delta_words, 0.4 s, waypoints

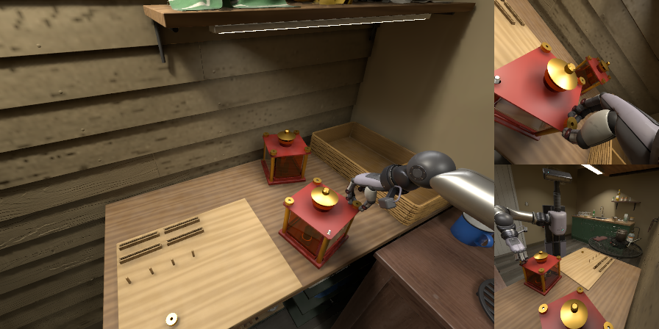R 286 437 397, 2 100 -2, -42 3 91, 16, tips 12 25 104, 20 53 105, 5 54 106, -9 34 52. Base. Camera 594, 0 61 79, 100 0 0

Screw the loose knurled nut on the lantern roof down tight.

R up 1 away 2 tipaway 1 cw 54 close 15t501512497i498493498m500492497r500500498 B500500500
